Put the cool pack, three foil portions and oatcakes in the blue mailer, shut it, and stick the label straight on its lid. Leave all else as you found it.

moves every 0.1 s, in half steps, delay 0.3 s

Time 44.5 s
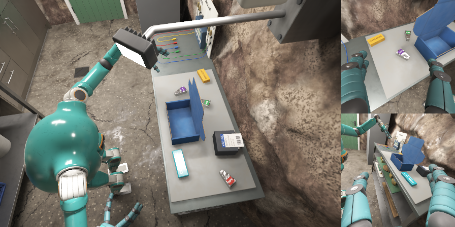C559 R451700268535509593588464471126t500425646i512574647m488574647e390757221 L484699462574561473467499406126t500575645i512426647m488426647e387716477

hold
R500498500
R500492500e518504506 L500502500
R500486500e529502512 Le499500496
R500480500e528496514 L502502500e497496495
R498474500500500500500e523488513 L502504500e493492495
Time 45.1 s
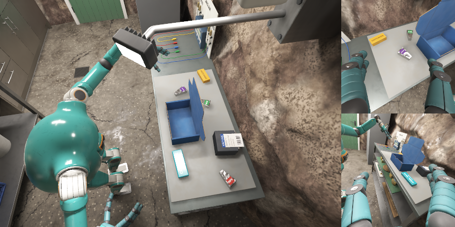C559 R451700268535509593588464471126t500425646i512574647m488574647e391757221 L484700463575561474468500405126t500575645i512426647m488426647e387716477

R498470500500500498500e523482513 Le488488494
R500466500e523476513 L500504500e487484495
R500462498e522470514 Le484482493
R500458498500500500500e520466514 L500506500500500502500e484480491
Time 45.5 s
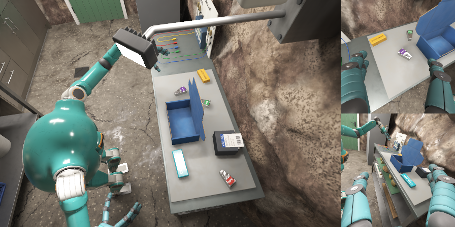C559 R450695268535509593588463470126t500425646i512574647m488574647e396756223 L484700463575561474467500405126t500575645i512426647m488426647e386715477

R498456500e516462515 Le483478489
R498458500e514462515 L502504502e483476488
R498458500500500500500e514462515 Le482474486
R500460500e511462514 Le482476484
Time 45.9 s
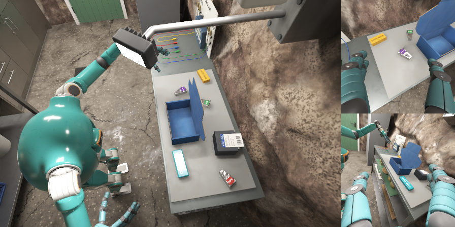C559 R450687268535508593588463471126t500425646i512574647m488574647e401750226 L484700463575562474467500405126t500575645i512426647m488426647e383711475

R500462500e509462512 L500502500e484476483
R500466500e507466511 Le486478483
R502472500e505470511 L500500500e488480482
R502478500e504474507 Le490482484
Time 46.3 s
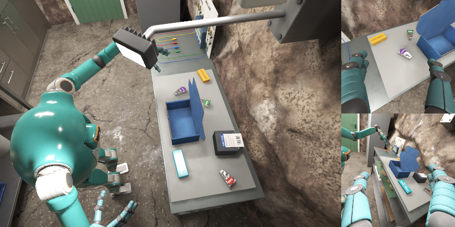C559 R450677268535508593588462471126t500425646i512574647m488574647e405741229 L484700463574562474467500405126t500575645i512426647m488426647e379705472

R502484500e501480506 L500498500e493486487
R502490500498502502500e501486504 L498500500e494492491
R502494502e502492502 Le495492497
R502500502
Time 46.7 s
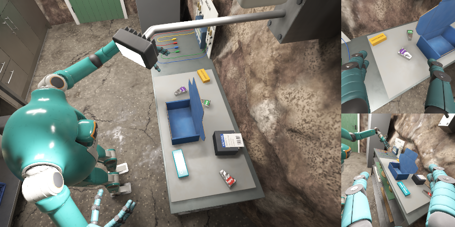C559 R450671268534508594588462471126t500425646i512574647m488574647e406734231 L484699463575562474467500406126t500575645i512426647m488426647e377700468

L500500500
R500498500500500500500 L500494500500500498500
hold
hold
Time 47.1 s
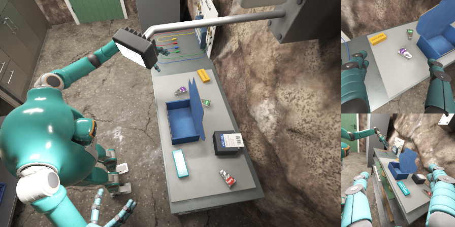C559 R451670268535509593588464470126t500425646i512574647m488574647e406733232 L484700463574562474467500405126t500575645i512426647m488426647e376699467

Rt500499499i500502499m500502499
Rt500492496i500509496m500509496
Rt500482489i500518490m500518490
Rt500477483i500524485m500524485
Rt500480483i500521485m500521485
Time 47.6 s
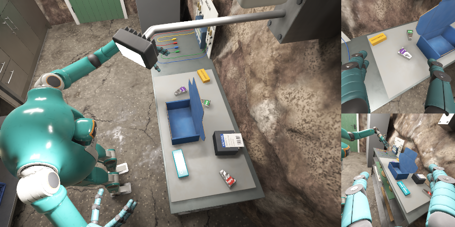C559 R451670268535509593588464470126t500425646i512574647m488574647e406733232 L484700463574562474467500406126t500575645i512426647m488426647e376699467

Ri500514489m500514489
Rt500494494
hold
hold
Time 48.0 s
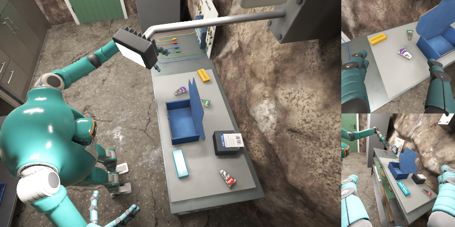C559 R451670268535509593588464470126t500404631i512595634m488595634e406733232 L484700463574562474467500405126t500575645i512426647m488426647e376699467

L506510509500490502500t500498501i500502501m500502501
L513522520501480506500t500491503i500507502m500507502
L519538530500468510500t500496501i500503501m500503501
L523546540501460514500t500489504i500508503m500508503
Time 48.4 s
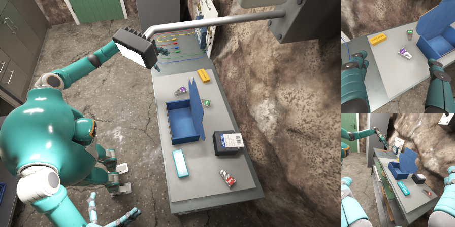C559 R451670268535509593588464470126t500399626i512601630m488601630e406733232 L484700463575562475468500405126t500575645i512426647m488426647e376699467

L526554543502456516500t500504498i500497499m500497499
L529554545501452514500t500504498i500497499m500497499
L529558547501452514500i500496498m500496498e540506477
L529556547502452516500
